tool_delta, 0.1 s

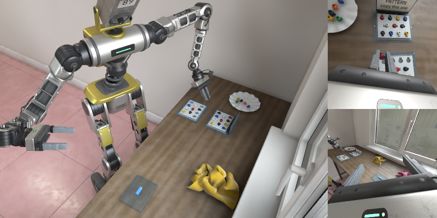R -310 726 639, 100 7 7, 9 -36 -93, 110. L 294 1002 1226, 44 80 -42, -69 0 -72, 16. Base. Camera 1821, 3 67 74, 100 -4 0

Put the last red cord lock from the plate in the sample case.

R500500500 L477516512499500502494 B500500500
